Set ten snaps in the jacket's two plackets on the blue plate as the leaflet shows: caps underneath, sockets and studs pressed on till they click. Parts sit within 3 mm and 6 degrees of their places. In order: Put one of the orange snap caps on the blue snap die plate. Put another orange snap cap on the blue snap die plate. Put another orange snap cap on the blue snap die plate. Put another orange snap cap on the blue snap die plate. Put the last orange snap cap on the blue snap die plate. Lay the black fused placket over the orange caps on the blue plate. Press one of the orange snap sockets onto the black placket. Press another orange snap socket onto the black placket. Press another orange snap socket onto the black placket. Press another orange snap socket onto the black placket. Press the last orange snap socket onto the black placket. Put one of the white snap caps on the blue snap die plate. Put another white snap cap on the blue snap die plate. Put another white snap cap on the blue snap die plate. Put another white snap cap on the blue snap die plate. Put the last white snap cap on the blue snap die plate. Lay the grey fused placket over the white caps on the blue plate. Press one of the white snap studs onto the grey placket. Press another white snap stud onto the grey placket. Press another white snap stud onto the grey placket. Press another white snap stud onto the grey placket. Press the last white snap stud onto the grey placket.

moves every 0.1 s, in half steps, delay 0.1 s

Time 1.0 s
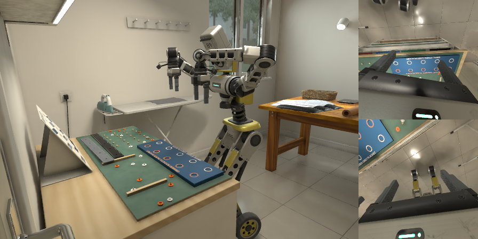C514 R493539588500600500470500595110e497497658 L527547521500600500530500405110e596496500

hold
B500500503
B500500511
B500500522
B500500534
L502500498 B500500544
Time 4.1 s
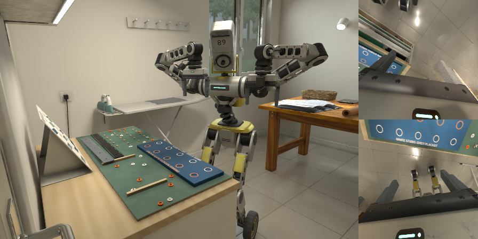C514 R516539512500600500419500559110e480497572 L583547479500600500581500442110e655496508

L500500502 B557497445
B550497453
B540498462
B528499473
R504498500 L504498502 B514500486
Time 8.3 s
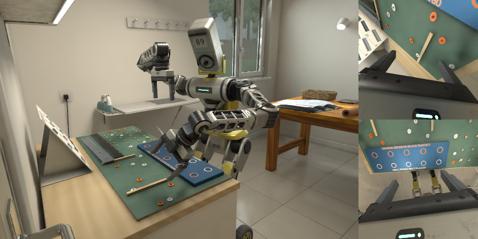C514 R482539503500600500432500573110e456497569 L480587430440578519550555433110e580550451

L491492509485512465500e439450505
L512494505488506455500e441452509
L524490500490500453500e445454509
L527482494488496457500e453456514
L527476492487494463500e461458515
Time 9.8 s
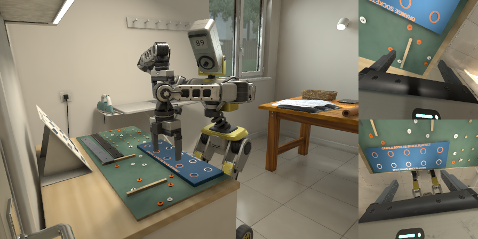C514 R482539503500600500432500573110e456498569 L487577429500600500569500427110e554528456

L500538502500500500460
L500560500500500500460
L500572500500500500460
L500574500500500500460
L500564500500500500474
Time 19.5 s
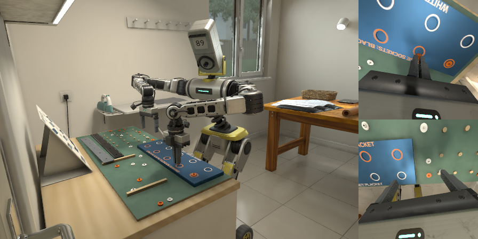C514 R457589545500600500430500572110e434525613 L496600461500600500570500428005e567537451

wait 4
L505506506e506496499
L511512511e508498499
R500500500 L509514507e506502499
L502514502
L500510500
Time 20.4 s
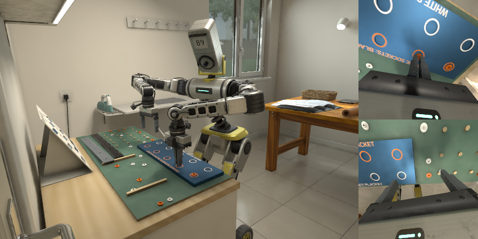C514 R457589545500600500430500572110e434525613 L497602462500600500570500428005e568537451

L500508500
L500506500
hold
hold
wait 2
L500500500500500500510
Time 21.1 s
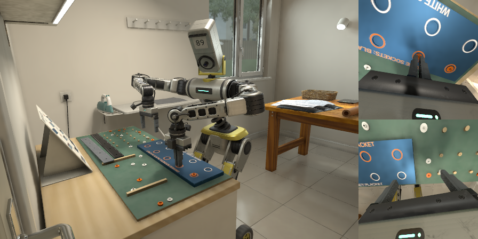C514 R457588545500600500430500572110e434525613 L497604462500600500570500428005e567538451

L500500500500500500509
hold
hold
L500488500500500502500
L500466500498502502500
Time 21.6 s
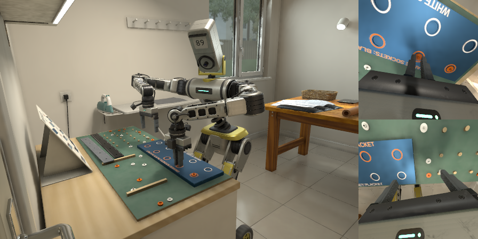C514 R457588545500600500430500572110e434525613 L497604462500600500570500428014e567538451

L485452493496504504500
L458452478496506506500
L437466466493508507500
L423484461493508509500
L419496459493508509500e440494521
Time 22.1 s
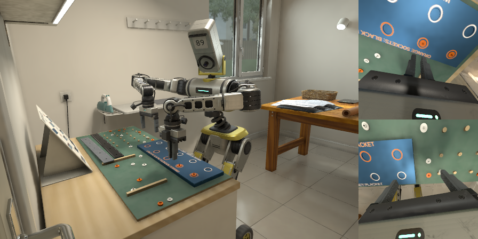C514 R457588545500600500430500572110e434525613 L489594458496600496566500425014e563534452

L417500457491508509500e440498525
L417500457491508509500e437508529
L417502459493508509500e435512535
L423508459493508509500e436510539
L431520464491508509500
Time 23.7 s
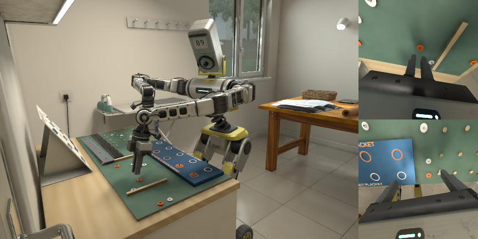C514 R457588545500600500430500572110e434525613 L456600441480597486556500417014e537541465

L504526502
L500514500
L500504500
hold
hold
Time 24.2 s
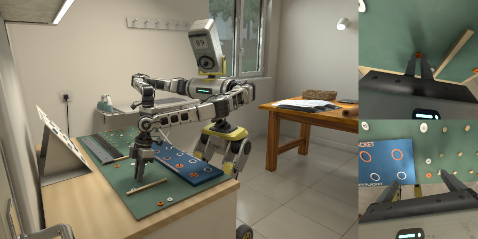C514 R457588545500600500430500572110e434525613 L457607441480597486556500417014e538544465

hold
L500500500500500500486
hold
hold
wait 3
L500478500
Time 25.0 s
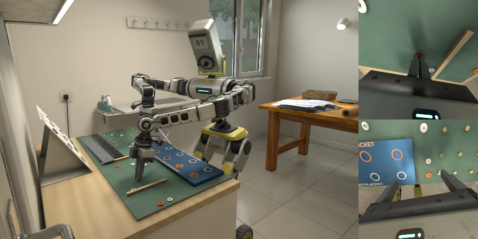C514 R457588545500600500430500572110e434525613 L457607442480597486556500417005e538544465

L502454502
L514438521
Re500500500 L528442547e538458473
L539460566
L547484578
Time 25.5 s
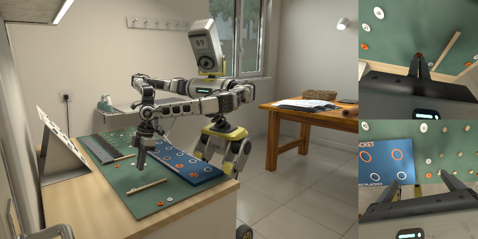C514 R457589545500600500430500572110e434525613 L460595446479597486556500417005e543537461

L551498583
L551500585
L549500584e527488488
L547504582e517486493
L544516574
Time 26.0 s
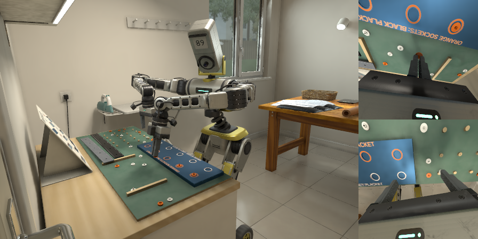C514 R457589545500600500430500572110e434525613 L473593468479597486556500417005e553533456

L535526559
L523530536
L510528519
L503518508
hold
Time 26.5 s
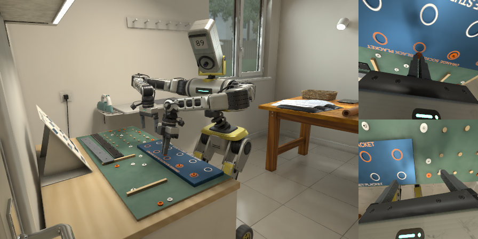C514 R457588545500600500430500572110e434525613 L481599481480597486556500417005e555535455

hold
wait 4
L506506503
L511512507
L509514507
L504512502
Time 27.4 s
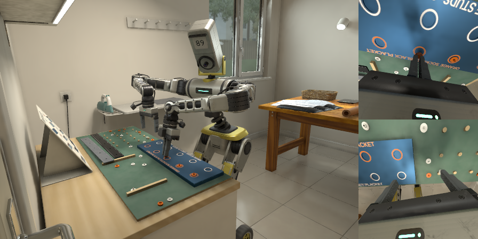C514 R457588545500600500430500572110e434525613 L482601482480597486556500417005e555536455

L500510500
L500508500
L500506500
hold
hold
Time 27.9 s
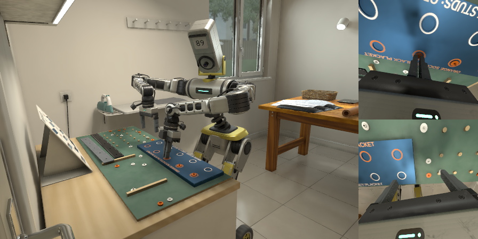C514 R457588545500600500430500572110e434525613 L482603483480597486556500417005e555537455

R499498512500500500460 L500500500500500500510
R500498528500500500460 L500500500500500500509
R501512540500500500460 L500500500
R500532544500500500460
R499546532500500500460
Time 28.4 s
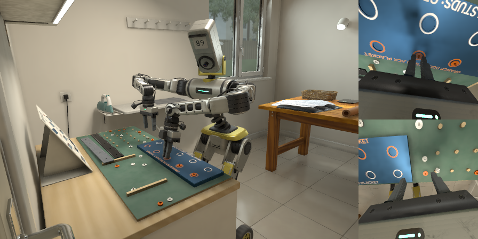C514 R457589550500600500430500572064e435526618 L482603483480597486556500417014e555537455

R500548518500500500479 L500496500
R501540508 L500476500
R500526502 L500452498502502498500
R500512500 L504428494502502496500
R500504500 L513414487502502496500e516456497
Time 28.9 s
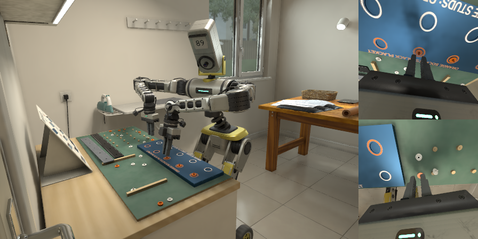C514 R457600555500600500430500572014e435531622 L482598483480597487556500417014e556535455

L524414476502504496500e533454493
L537424463502504496500
L553454448502504496500
L564480437502504496500
L570496430503504494500
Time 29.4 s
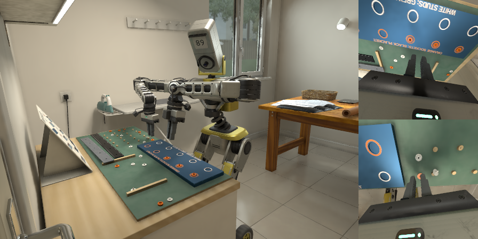C514 R457600555500600500430500572014e435532622 L490578475483598490553500415014e566526452

L570500430503502494500
L570502432503502494500e581506495
L570500432502504496500e576504501
L570500430502504496500e572506504
L570500430503502494500
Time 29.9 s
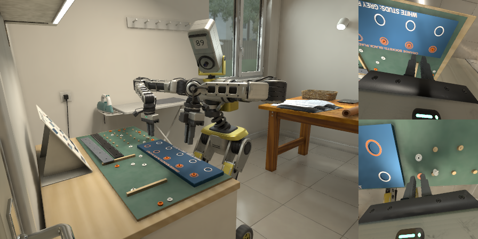C514 R457600555500600500430500572014e435532622 L510578456486599493550501414014e588528450

L570500430503502494500
L570500430
L570500432500504496500
L570500432501504494500
L570502430503504494500
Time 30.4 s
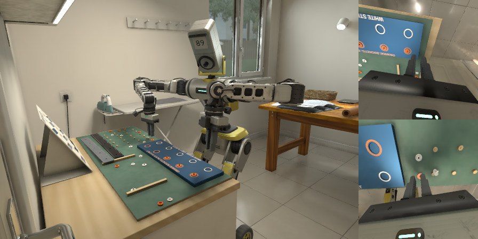C514 R457600555500600500430500572014e435532622 L529578437490599495548500412014e605531453

L570502430
L570500430502502496500
L570498432501504494500e521496510
L570500432501504494500
L568500430500502496500
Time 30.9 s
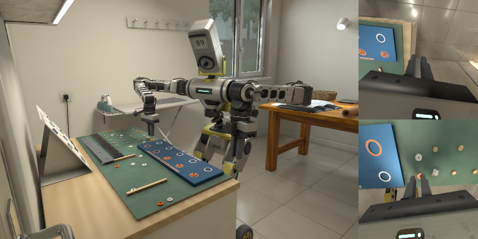C514 R457600555500600500430500572014e435532622 L548578419494600498545501411014e613533456

L570500430502502496500
L570500432503504494500
L570502432501504494500
L568502432
L555512442500502496500
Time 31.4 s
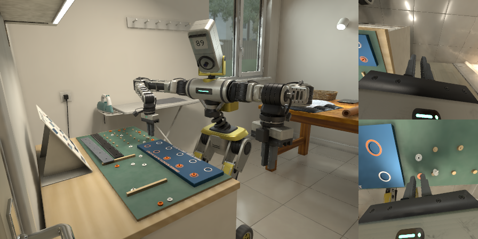C514 R457600555500600500430500572014e435532622 L567578400498600500542501409014e613533456

L540520459500502496500
L520516478
hold
L500500498
L500500500
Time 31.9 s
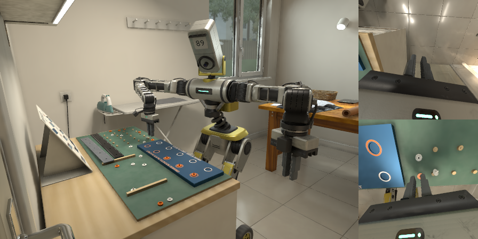C514 R457600555500600500430500572014e435532622 L576581391500600501541501409014e610533454

R502502502
R509508507
R515516511
R511520509
R504522504
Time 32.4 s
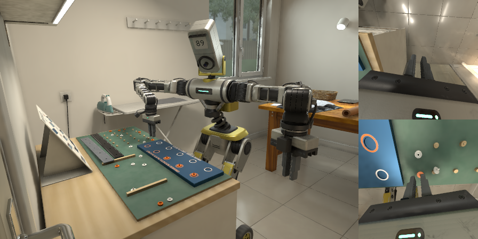C514 R459603557500600500430500572014e435533623 L576581391500600500541500409014e610533454

R500522500
R500520500e498500496
R500514500
hold
R500506500500500500486
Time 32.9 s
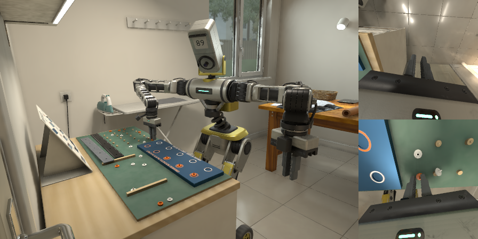C514 R460607557500600500430500572014e435534622 L577581391500600500541500409014e610533454

hold
R502506500
hold
hold
hold
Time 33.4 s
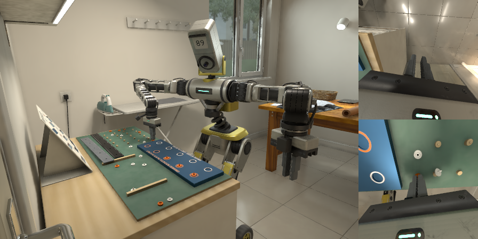C514 R459606557499600500430499572002e435534622 L577581391500600500541500409014e610533454

R500500500500500500500
hold
hold
hold
R500500500500500500512
hold
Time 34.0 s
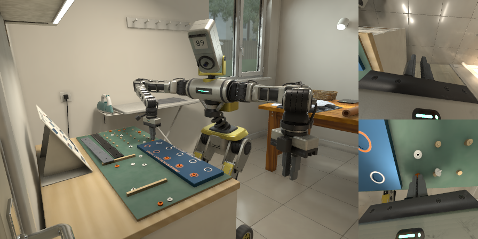C514 R459606557499600500430499572003e435534622 L576581391500600500541500409014e610533454

hold
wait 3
R500500500500500500486
hold
hold
hold
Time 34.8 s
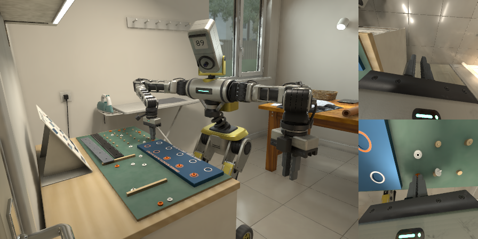C514 R459606557499600500430499572002e435534622 L576581391500600500541500409014e610533454

hold
hold
R500500500500500500512
hold
hold
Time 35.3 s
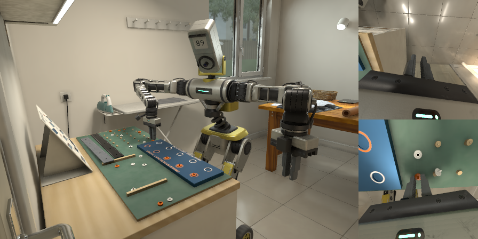C514 R459606557499600500430499572014e435534622 L576581391500600500541500409014e610533454

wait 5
R500506500
R502510500500500498500
R502508500
hold
R500502500500500500486
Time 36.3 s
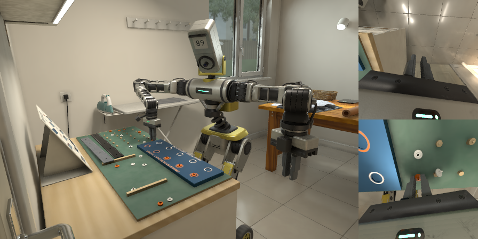C514 R460608557500600500430500572014e435534622 L576581391500600500541500409014e610533454

hold
hold
R500504502
hold
hold
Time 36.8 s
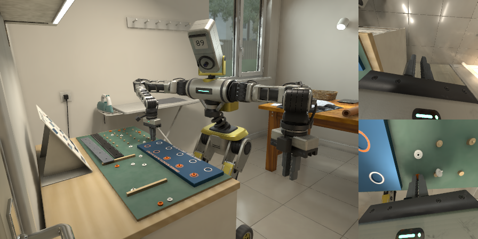C514 R460608557500600500430500572004e435534622 L576581391500600500541500409014e610533454

R500480502
R500456498
R496440476
R492440451
R488458429
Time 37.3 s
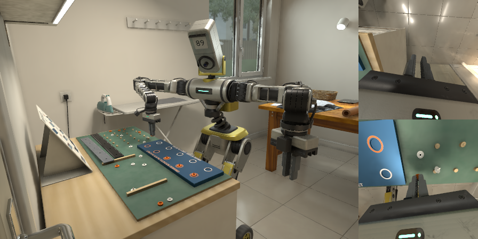C514 R459598553500600500430500572005e435531622 L576581391500600500541500409014e610533454

R485480414
R484496408e495488413
R484504410e501492416
R485514420
R487526437
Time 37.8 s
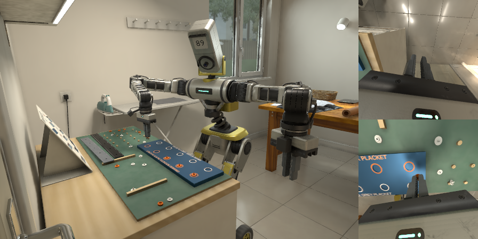C514 R455595531500600501430500572005e434527600 L576581391500600500541500409014e610533454

R493530461
R498528482
R499516494
hold
hold
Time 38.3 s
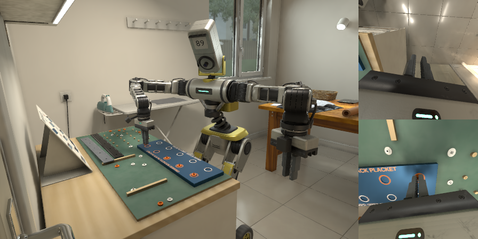C514 R454601523500600500430500572005e435530591 L576581391500600500541500409014e610533454

hold
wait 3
R510506503
R518512506
R514514505
R506514503
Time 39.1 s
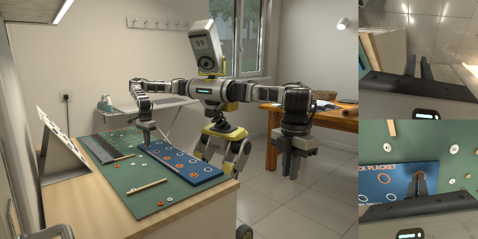C514 R456602524500600500430500572005e435531591 L576581391500600500541500409014e610533454

R502512500
R500508500
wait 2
R498506500
R496506498
hold
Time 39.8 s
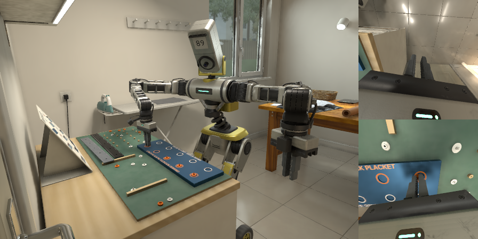C514 R457604524500600500430500572005e435532591 L577581391500600500541500409014e610533454

R500506498
hold
R502506500
hold
R504506502
R502506504
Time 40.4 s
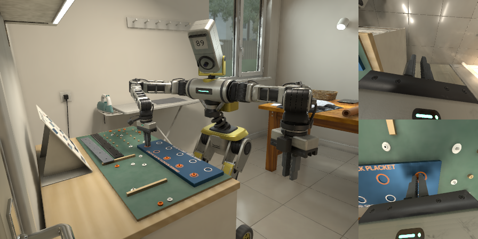C514 R456604524500600500431500572005e435532590 L576581391500600500541500409014e610533454

hold
R498506504
hold
R498506502
R500506500
hold
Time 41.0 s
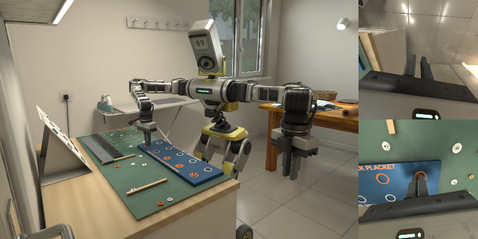C514 R457604524500600500430500572005e435532591 L577581391500600500541500409014e610533454

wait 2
R498500502
R498496504
R496494506
R496496506
R496502504
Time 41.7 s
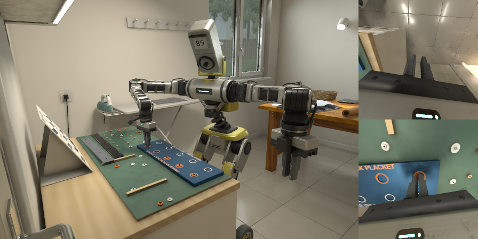C514 R456603525500600500430500572005e434532591 L576581391500600500541500409014e610533454

R498506502
R500508502
R500506500
R500504500
hold
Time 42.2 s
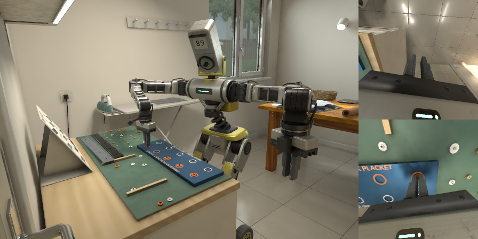C514 R456604525500600500430500572005e434532592 L576581391500600500541500409014e610533454

hold
R500502500500500500510
R500502500500500500509
hold
hold
R500488500500502500500
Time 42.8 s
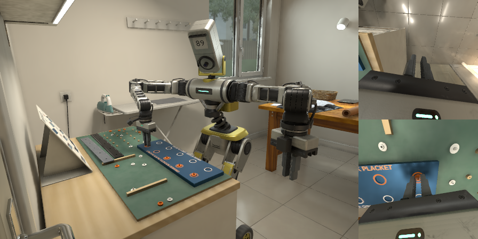C514 R456604525500600500430500572014e434532592 L576581391500600500541500409014e610533454

R500466500498502502500
R491450483496504506500
R476450458493504507500
R461462434491506509500e509480465
R455482422491506509500e512490451
